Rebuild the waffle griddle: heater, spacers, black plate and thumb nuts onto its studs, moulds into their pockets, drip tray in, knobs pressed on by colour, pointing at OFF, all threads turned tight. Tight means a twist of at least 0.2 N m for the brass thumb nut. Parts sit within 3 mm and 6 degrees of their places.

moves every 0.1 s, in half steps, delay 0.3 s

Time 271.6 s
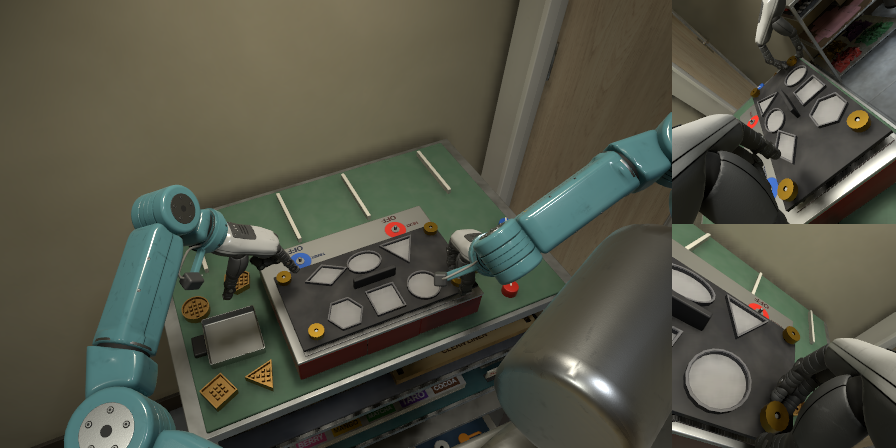C548 R545690390500600500494500600029t515525624i523569625m506569625e612620391 L462678382500600500411500455072t515513623i516395624m506456574e436646305

R510462505500472500500 L475510462500488500500t500488500i500511500
R521464511500464500500 L472526459499488498500t500492500i500509499
R532462516500462500500 L470532454499488498500i500504500
R540460521500462500500 L463542441500484500500t500497498i500504500e485512427
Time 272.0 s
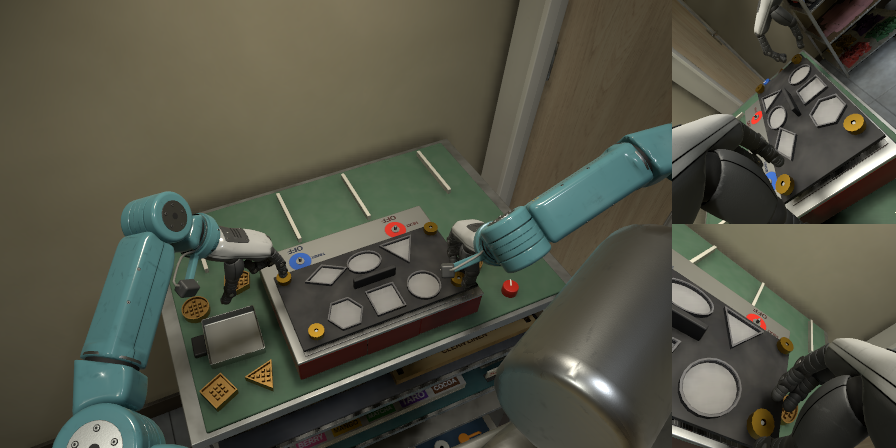C548 R546683391500600500486500599036t515522624i523573625m506572625e615618390 L459676377500600500415500448057t515503624i515407626m506456574e435645301

R548462525500460500500 L456550431500482500500t500502500i500505500e487512411
R548464525500460500500e598516477 L455556427500482500500t500490500i501515499m500501498
R548468525500462500500 L457558433498482501500t500497500i501500500m500501500
R545470523500462500500 L463560441498482501500t500489500i500507500m500500499
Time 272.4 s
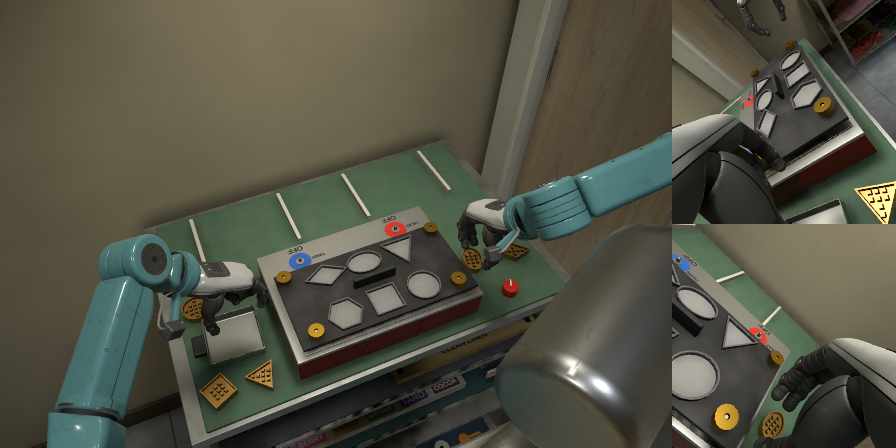C548 R553675394500600500460500591036t515521624i523573625m506573625e632618389 L452684366500600500421500439046t515495625i515413625m506456574e431648287

R545470523500462500500 L471564453499482498500t500501499i499492500m500500501
R545470523500462500500 L484558474500486500500
R545470523500462500500 L493544492
R543470524500464500500 L498524501500498500500i500497500
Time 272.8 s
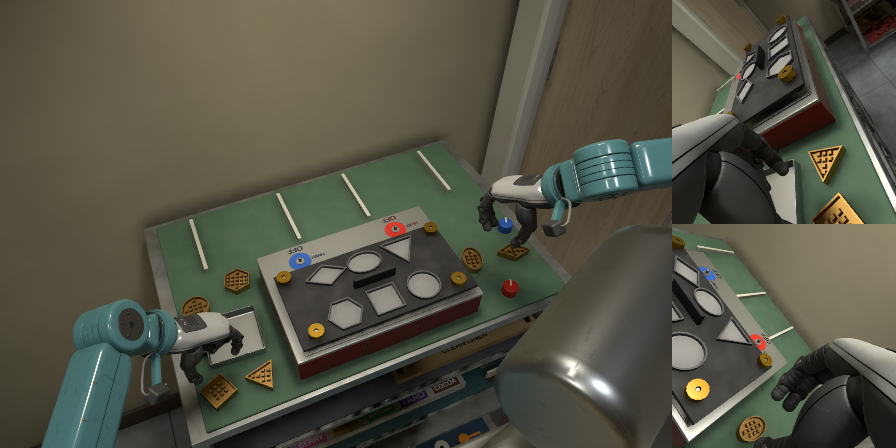C548 R563668399500600500435500576036t515521624i523573625m506573625e651623385 L444696353500600500429500429035t515489625i515421625m506457573e431651270

R541474523499466498500
R539480519501464497500
R537486518502464499500 L500500500
R530496516500464500500
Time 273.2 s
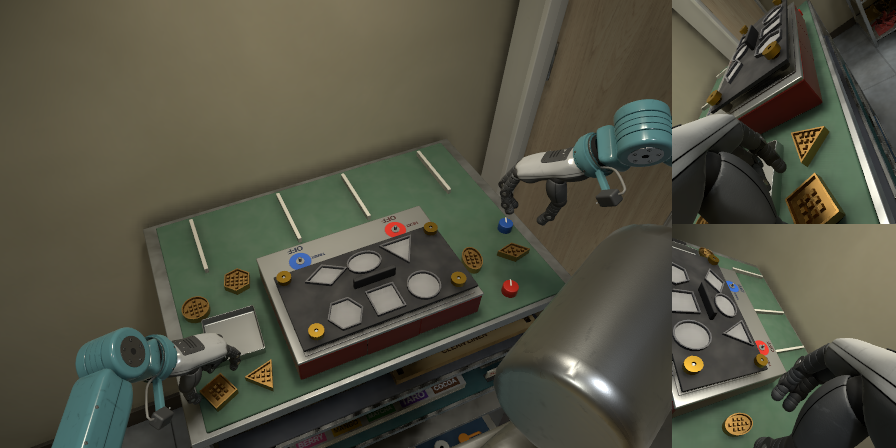C548 R571662404499600500419499559036t515521624i523573625m506573625e662630380 L442704351500600500433500426041t515492624i515414625m506457574e431653265

R520508512500466500500
R511512506500472500500
R505512502500482500500
hold
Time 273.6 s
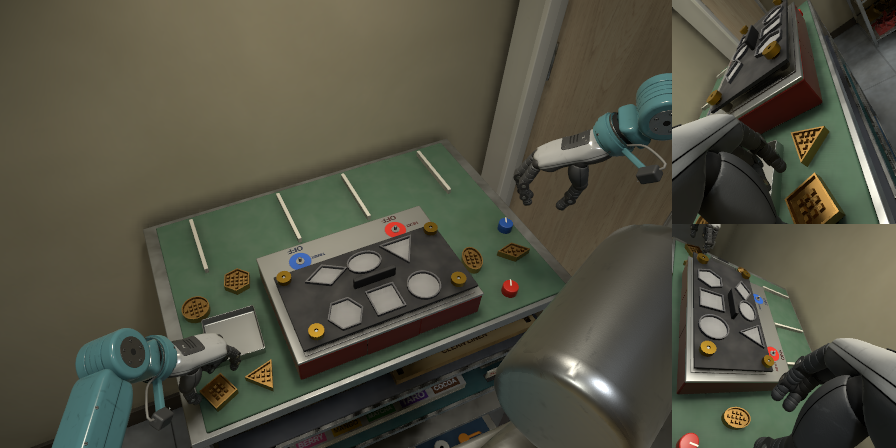C548 R579660408499600500406499534036t515521624i523573625m506573625e666634378 L442704351500600500433500426041t515492624i515414625m506457574e431653265

R500504500502498499500
hold
R500500500
L500502500t500496500i500503500
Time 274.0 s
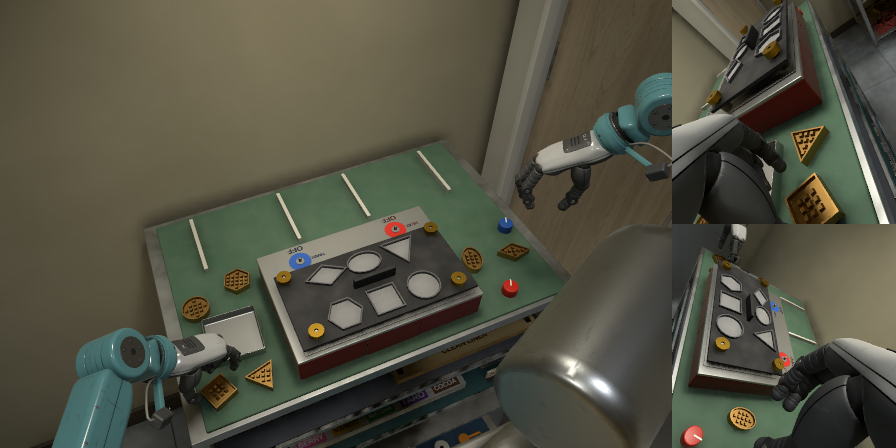C548 R580662408499600500403499523036t515521624i523573625m506573625e667636378 L442704351500600500433500426041t515492624i515414625m506457574e431653265

L500514500t500494500i500506500
L499528498
L499532498t500495500i500505500
L500526500i500505500
L500518500t500497500i500505500
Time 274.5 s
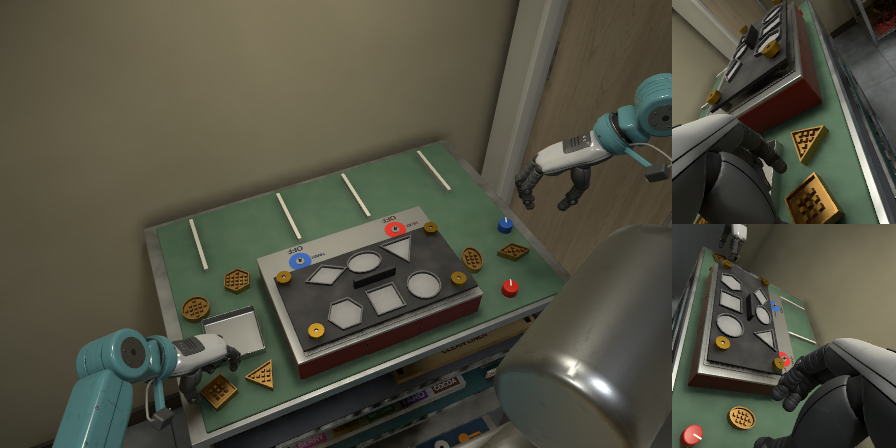C548 R580662408499600500403499523036t515521624i523573625m506573625e667636378 L442705351500600500433500426038t515489624i515416625m506457574e431653265

L500510500t500497500i500505500
Lt500497500i500505500
Lt500496500i500505500
Lt500499500i500502500
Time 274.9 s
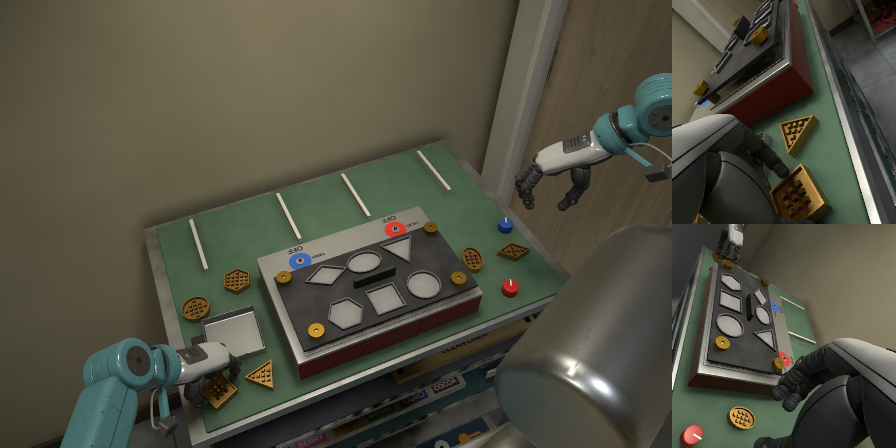C548 R580662408499600500403499523036t515521624i523573625m506573625e667636378 L442711351500600500433500426030t515484624i515423625m506457574e431654265

Lt501495499i501505499m500500499
Lt501491499i501509498m500500497
Lt501490499
L500496500t500489499i501510499m500500497
L500478500m500500497
L500456500m500500497
L500426500501504502500i501511498m500500497
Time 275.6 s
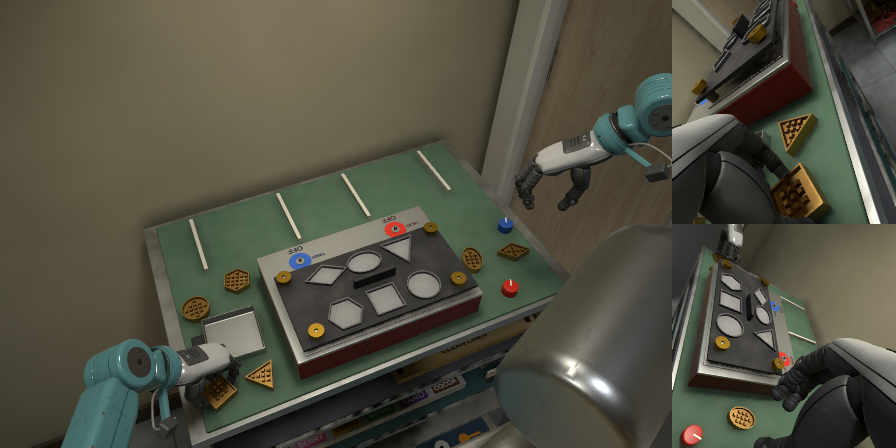C548 R580662408499600500403499523036t515521624i523573625m506573625e667636378 L442711351500600500433500426026t515482624i515427625m506457572e431654265

L504406500500510500500
L515398507500514500500m500500497
L531404514500516500500
L559430527500516500500e496480540
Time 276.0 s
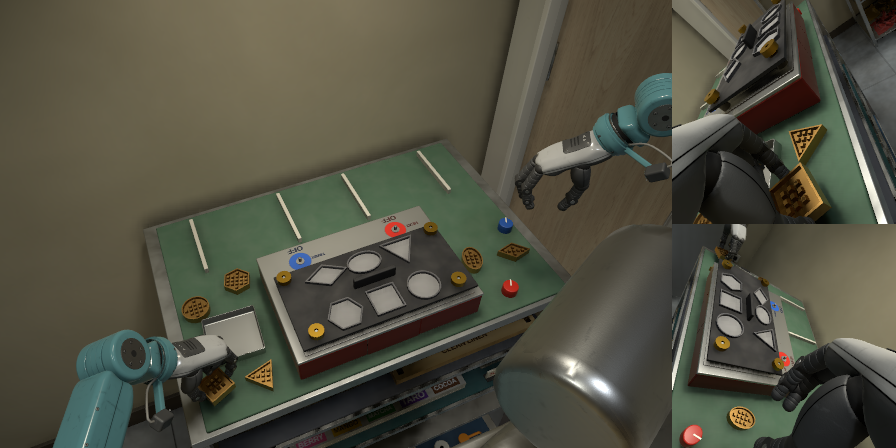C548 R580662408499600500403499523036t515521624i523573625m506573625e667636378 L442703350500600500432500427025t515482624i515426626m506457568e432653265

L585460538500514500500t501489498i501510498m500499497
L598480544500514500500
L603488544500514500500
L603490544499514498500
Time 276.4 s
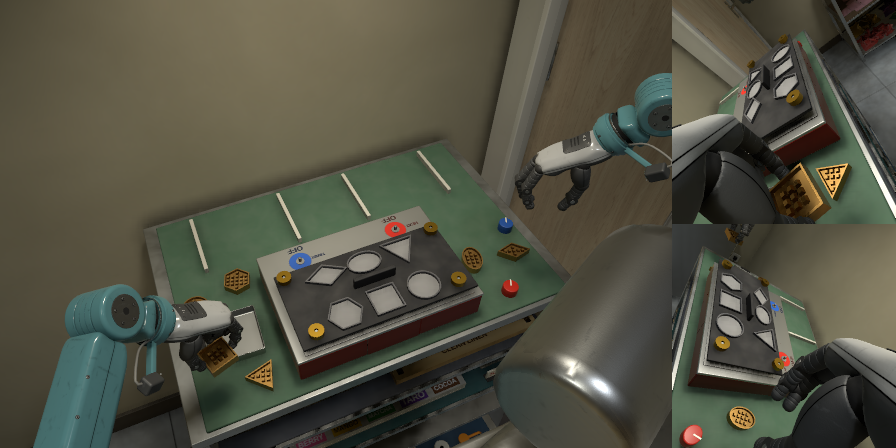C548 R580662408500600500403499523036t515521624i523573625m506573625e667636378 L447685353500600500426500433025t515482624i515427625m506456566e431650271

L603492546499512498500e510486576
L603492546500512500500
L603490544502514499500
L601490545502514499500
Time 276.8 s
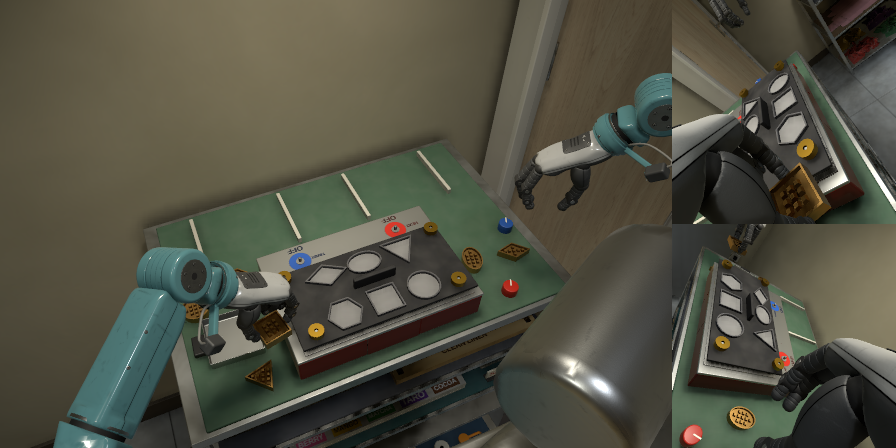C548 R580662408500600500403500523036t515521624i523573625m506573625e667636378 L470680363499600500418499442026t515482624i515426625m506455563e431648285

L598492544502512499500e535484585
L588492539502510499500e534484573
Re499494498 L577494533502510499500e535486564
L565506529500510500500
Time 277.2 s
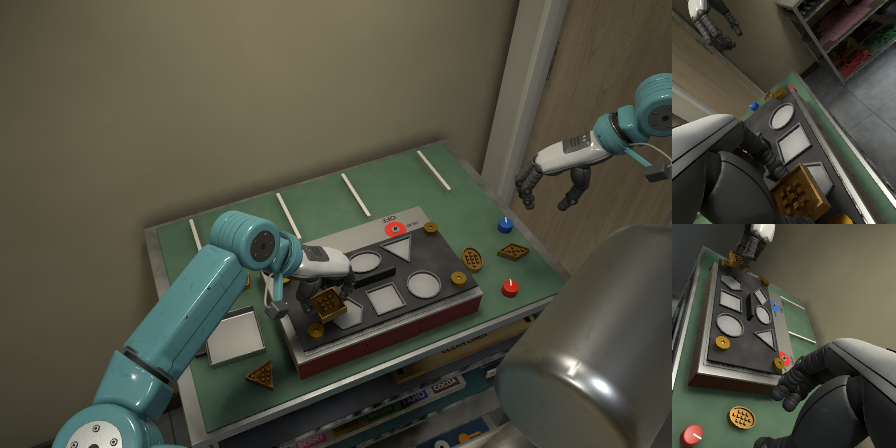C548 R580662408500600500403500523036t515521624i523573625m506573625e667636378 L492678373499600500413499451026t515482624i515426625m506455563e435645303

L554518524500510500500
L534530515
L515534507502504499500
L503524501
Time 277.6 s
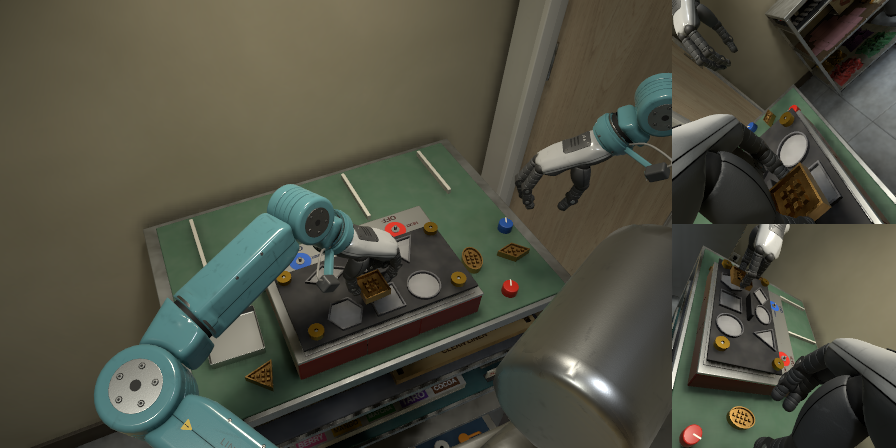C548 R580662408500600500403499523036t515521624i523573625m506573625e667635378 L508678380499600500410499457026t515482624i515426625m506455563e443642317

hold
hold
hold
L499508498499502498500
